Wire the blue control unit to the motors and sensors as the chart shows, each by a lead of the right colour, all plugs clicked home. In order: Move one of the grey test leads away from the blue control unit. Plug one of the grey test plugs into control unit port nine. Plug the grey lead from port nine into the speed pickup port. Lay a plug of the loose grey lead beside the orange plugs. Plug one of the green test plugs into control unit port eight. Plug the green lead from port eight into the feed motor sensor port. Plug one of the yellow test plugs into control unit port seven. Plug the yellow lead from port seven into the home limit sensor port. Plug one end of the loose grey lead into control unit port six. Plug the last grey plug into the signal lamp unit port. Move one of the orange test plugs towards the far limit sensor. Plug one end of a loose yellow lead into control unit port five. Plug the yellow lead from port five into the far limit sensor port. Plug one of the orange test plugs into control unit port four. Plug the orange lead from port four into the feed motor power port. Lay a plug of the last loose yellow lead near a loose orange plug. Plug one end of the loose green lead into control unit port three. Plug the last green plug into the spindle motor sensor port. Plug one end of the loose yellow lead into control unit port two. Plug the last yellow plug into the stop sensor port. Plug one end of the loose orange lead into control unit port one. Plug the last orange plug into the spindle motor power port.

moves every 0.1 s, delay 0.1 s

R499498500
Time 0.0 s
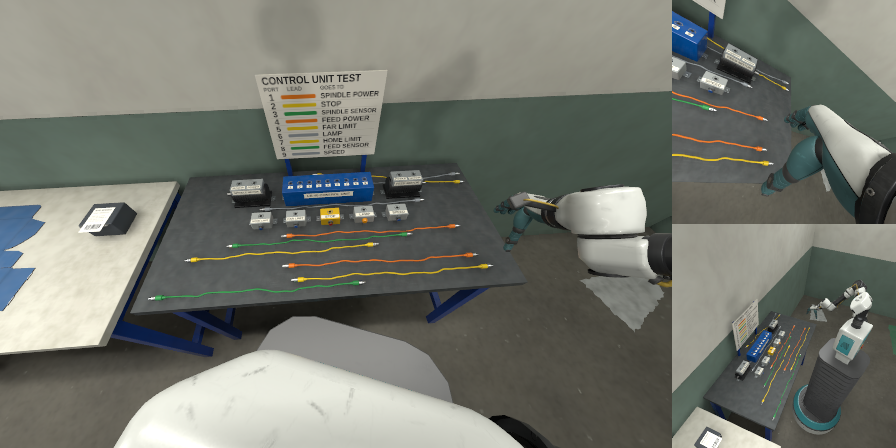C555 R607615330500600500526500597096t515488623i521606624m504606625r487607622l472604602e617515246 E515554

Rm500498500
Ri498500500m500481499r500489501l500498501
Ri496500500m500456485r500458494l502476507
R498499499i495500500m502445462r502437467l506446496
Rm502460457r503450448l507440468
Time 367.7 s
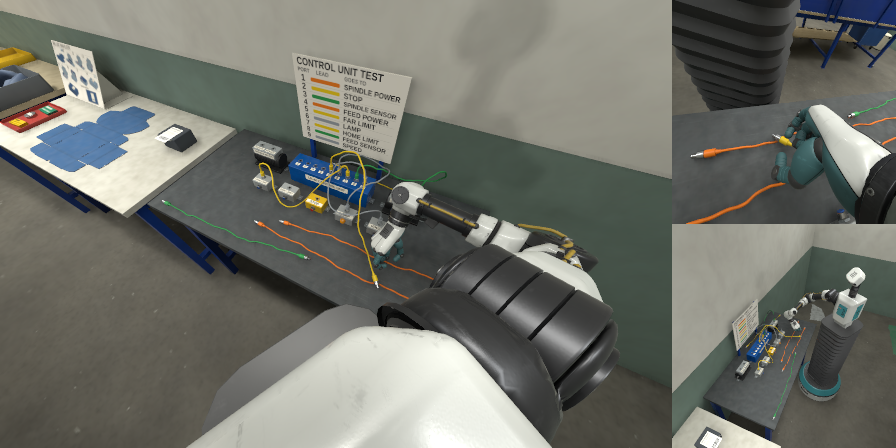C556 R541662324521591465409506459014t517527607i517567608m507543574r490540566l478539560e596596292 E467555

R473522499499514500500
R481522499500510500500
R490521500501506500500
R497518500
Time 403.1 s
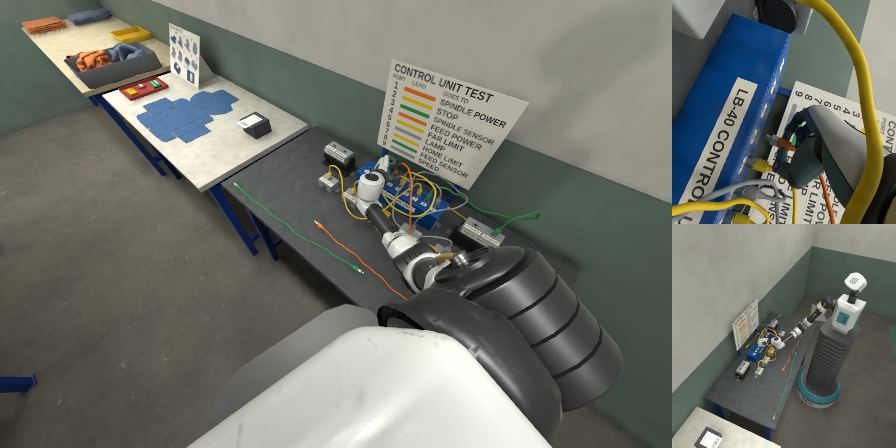C556 R563649416588538530470495595004t519534606i520559607m506545563r490543556l478542550e549619303 E467555

hold
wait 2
R500497498
hold
R501497498
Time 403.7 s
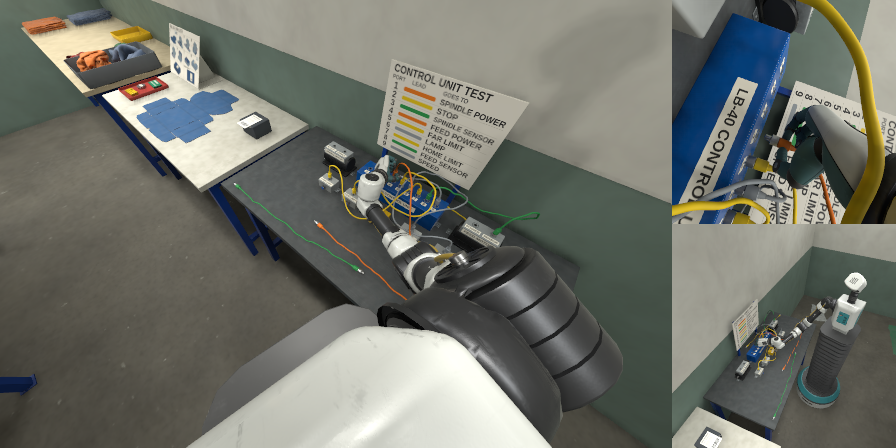C556 R563649416588538530470495595004t519534606i520559607m506545563r490543556l478542550e549619303 E467555

hold
hold
R499498499
hold
R499501499498501498500
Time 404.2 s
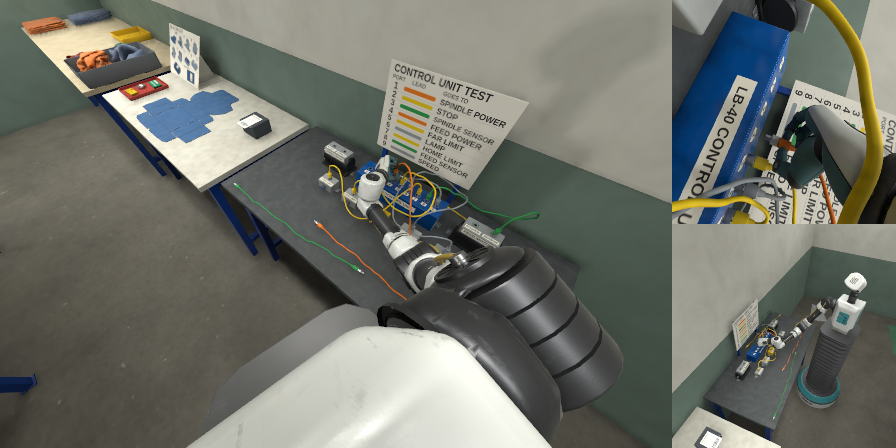C556 R563649416588538530470495595004t519534606i520559607m506545563r490543556l478542550e549619303 E467555

R499504499496501497500
R498505499496501497500
R499504499497500498500
R499503499
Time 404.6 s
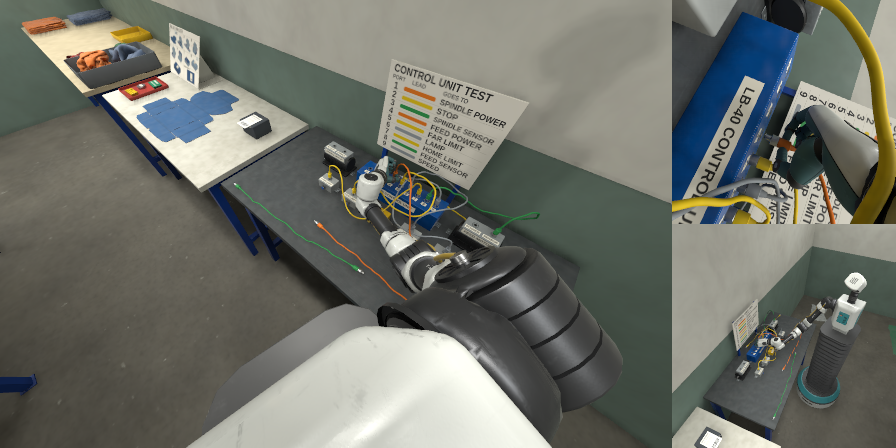C556 R563651416589536527471500596004t519534606i520559607m506545563r490543556l478542550e547619304 E467555

R500503499
R499502499
R500502499
Rt501511495i501489494
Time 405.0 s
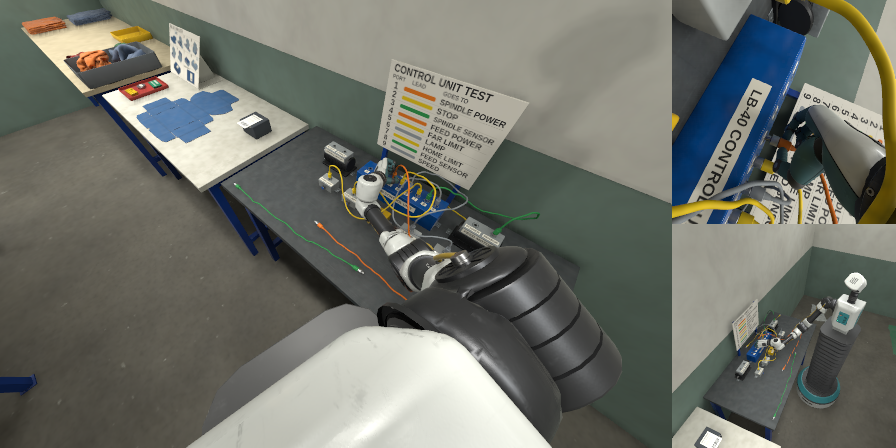C556 R563652416589536527470502596003t518534606i520559607m506545563r490543556l478542550e546618305 E467555

Rt502514493i502487492
R500500498t502516492i502485491
Rt503519490i504483489
Rt503522487i504481486
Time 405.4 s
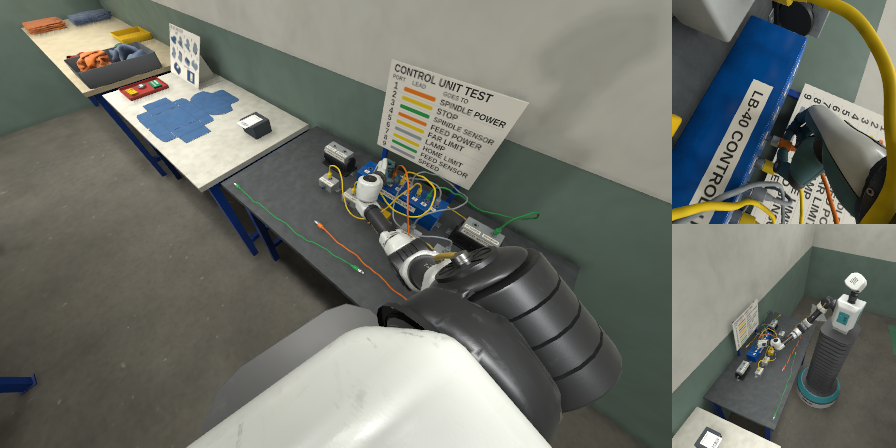C556 R563653416589536527470502596003t518534606i518558607m506545563r490543556l478542550e546618305 E467555

R500501499501500501500i504480485
R500503498502500502500
R500505498503500502500
R500508498503500501500
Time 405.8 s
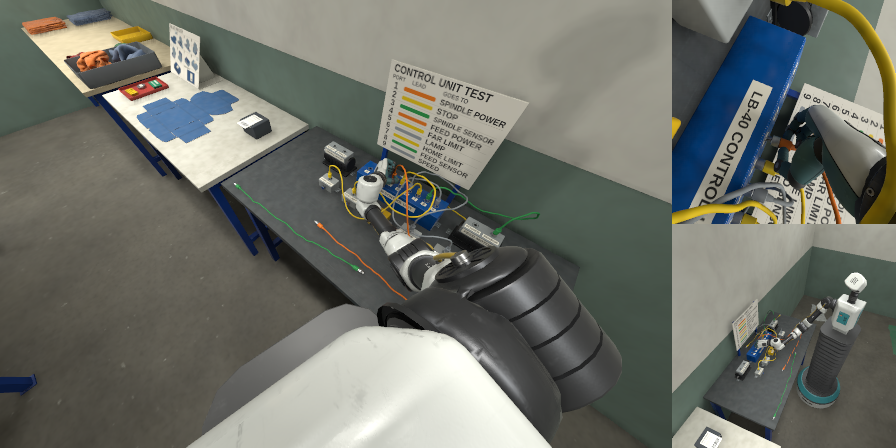C556 R563653416589537528470499595002t517535605i519559607m506545563r490543556l478542550e547618305 E467555

R500510497502500500500
R500512497502500501500
R500515497502500501500
R501518497501500501500t505521486i504479486
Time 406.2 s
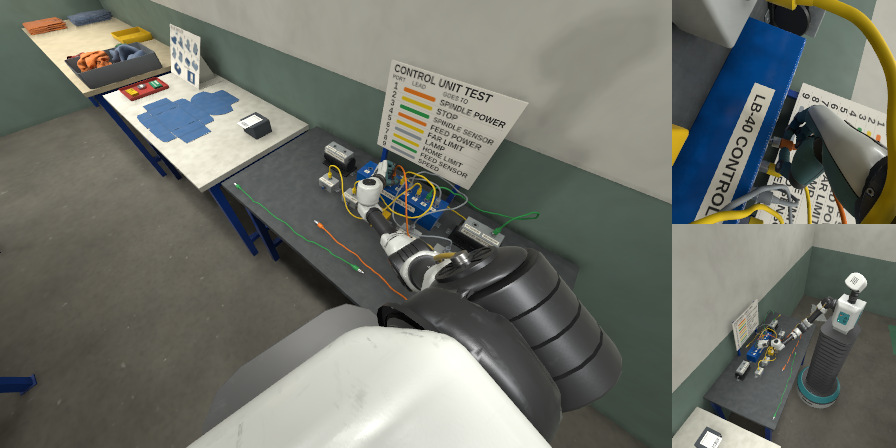C556 R563655417588536530470494595002t515535605i519559607m506545563r490543556l478542550e547618305 E467555

R500517496
R500515496
R500511496
R500507496497501499500
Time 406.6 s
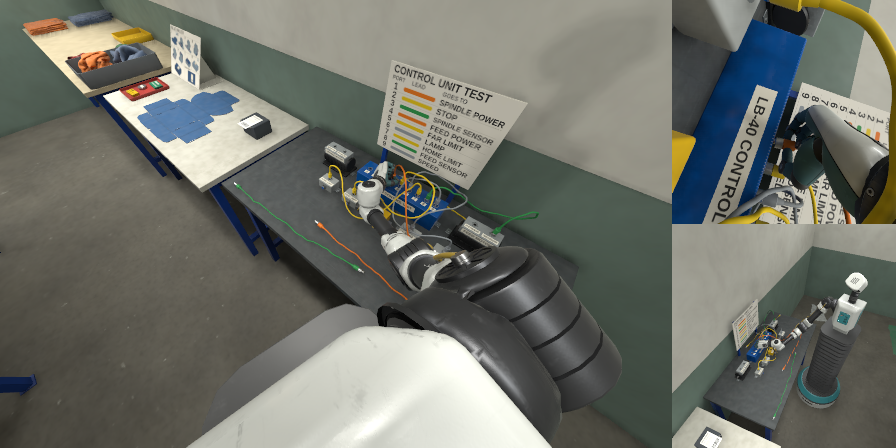C555 R563656418588537531470492595001t511536604i519559607m506545563r490543556l478542550e547618306 E467555

R500503497496501498500
R500500497495500498500
R500499497496500498500
R500498498497500498500
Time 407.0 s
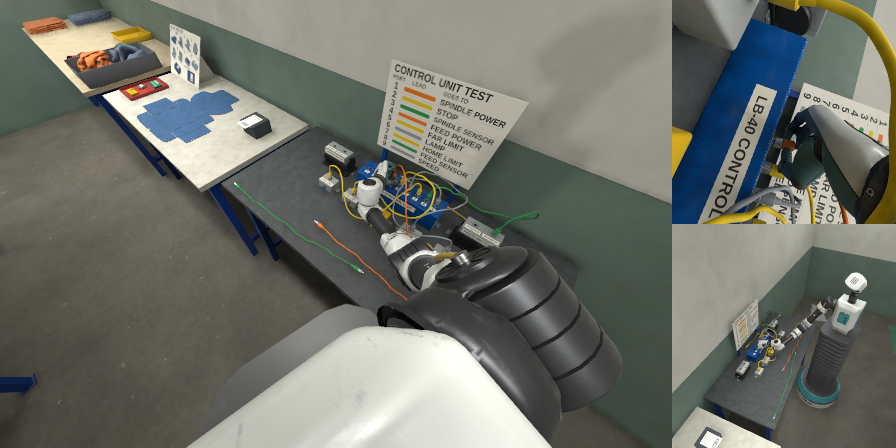C556 R563655416588538529470496595001t514536604i519559607m506545563r490543556l478542550e547618305 E467555

hold
hold
hold
Rt503511494i502488494
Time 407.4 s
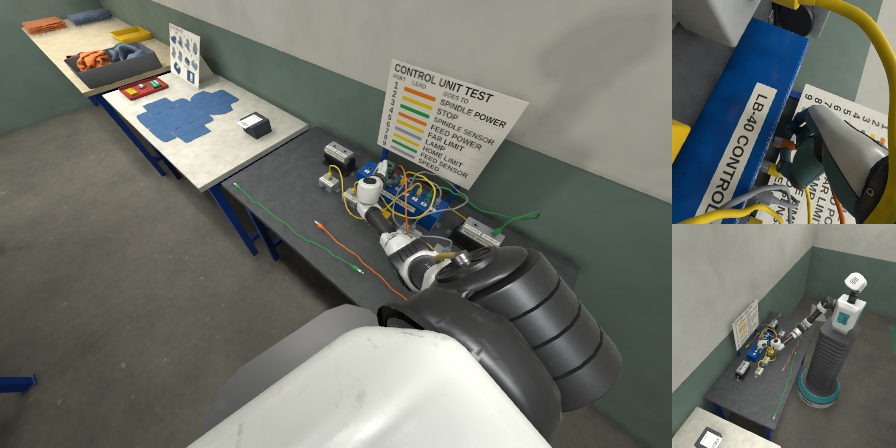C556 R563655416589537528470499595002t515536605i519559607m506545563r490543556l478542550e546618305 E467555

Rt499500500i500499500
Rt500498500i500501500
hold
R500497498
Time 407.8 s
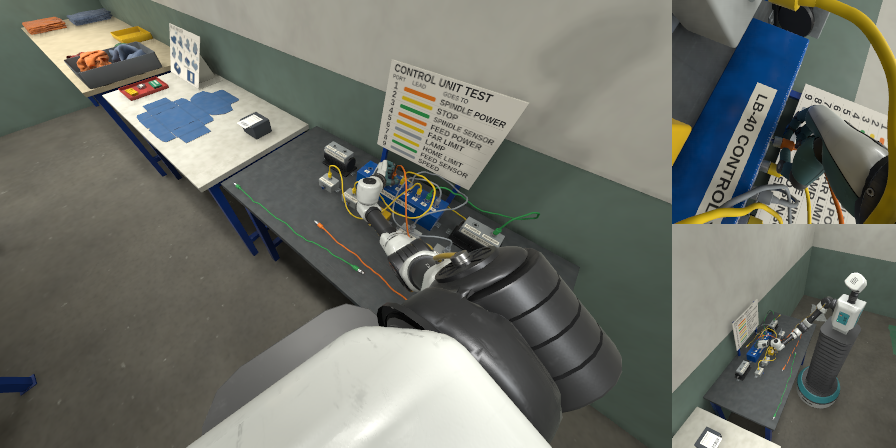C556 R563655416589537528470499595004t514535605i519561608m506545563r490543556l478542550e546618305 E467555

R500494498
R500491498499500499500
R500489499
R500487499
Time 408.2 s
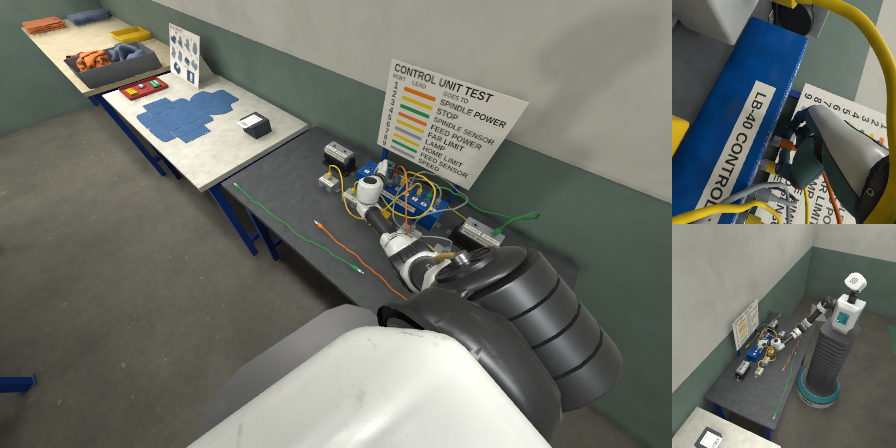C556 R563653415589537528470500595005t515533605i519561608m506545563r490543556l478542550e547619304 E467555

R500488498500501500500
R500491498t499501499i499498499
R499495498
Rt501500500i499500500m500500501r500499501l500500501
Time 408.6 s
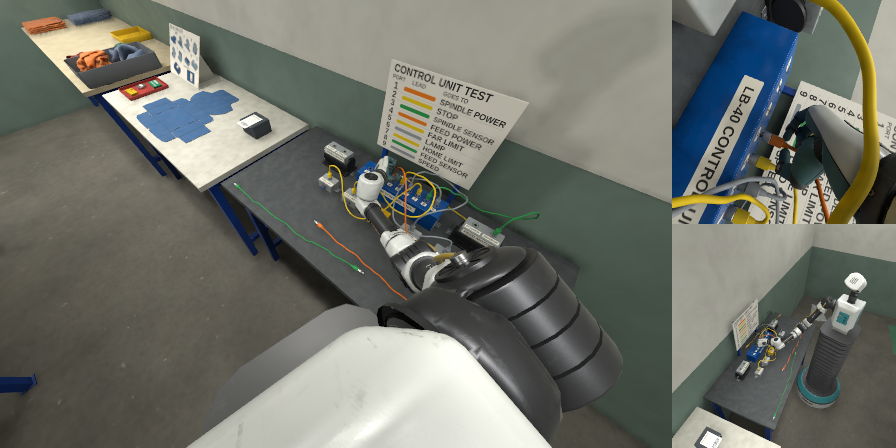C556 R563650415589537527471500596004t514534604i518560607m506545563r490543556l478542550e548619304 E467555

Rt502499501m500499505r500498503l500498503
Rt503503502i500496501m500498511r500497510l501497509
hold
Ri500496500
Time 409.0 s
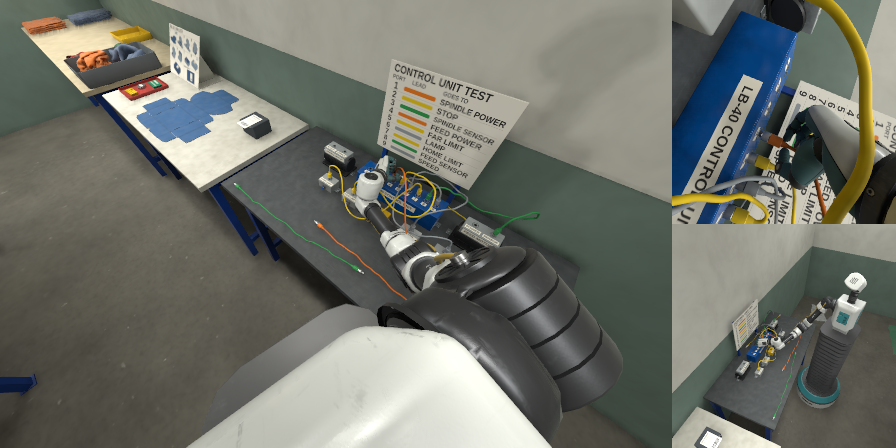C556 R563650415589537527471500596001t516535606i518558608m506543571r490540563l478539557e548619304 E467555

Rt501502499i500497498
R500499499t502509495i502490494m500500498r500501498l500501498
Rt502515491i503485491m500500497r500500497l501500497
Rt503518489i504483489m500500497r500500497l501500497
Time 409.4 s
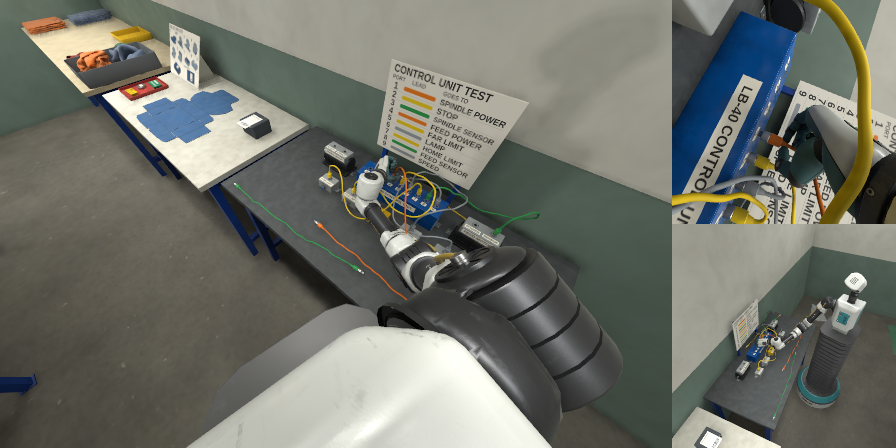C556 R563649415589537527471500596000t517537605i519555607m506543572r490540565l479539558e548619304 E467555

Rt503520487i504482487m500500497r500500497l501501498
R499501499t504521486i505480486m500500497r500500497l501500498
R499503499t504521486m500500497r500500497l500500498
R499507498m500500497r500500497l500500498
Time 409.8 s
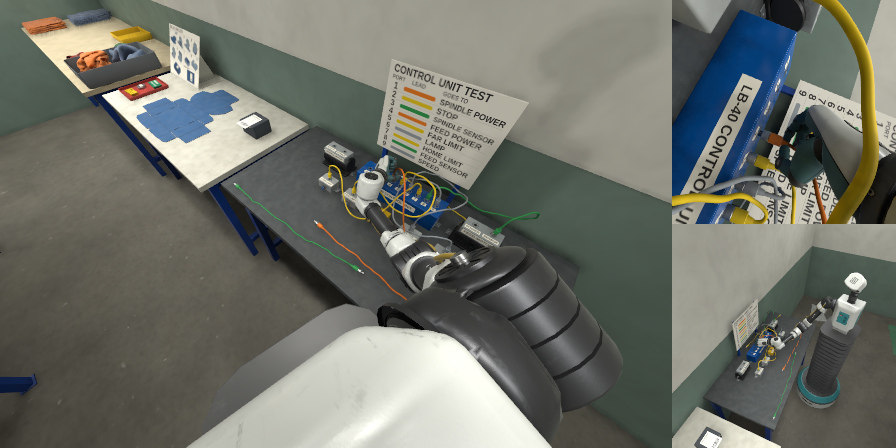C556 R563649416589536527471500596000t517539604i519554606m506544570r490540562l479540556e548619304 E467555

R499510498t504521486i505480485m500500497l500500498
R499513498500500501500m500500497r500501497l500501498
R500516497500500501500m500500497l500501498
R500519497500500501500
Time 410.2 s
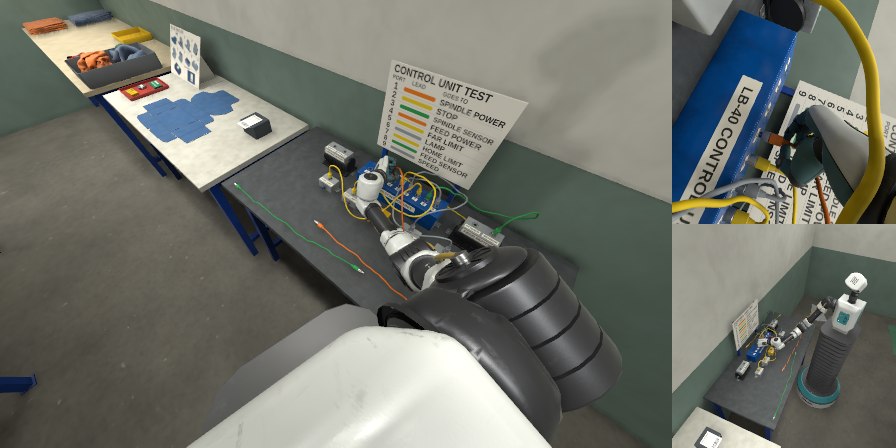C556 R564650417589536528471498596000t516540603i519554606m507545566r490541558l479540552e547618306 E467555

R500522496500500500500t505520488m500500497r499501499l500501499
R500523495
R500523495
R501521495r500501499
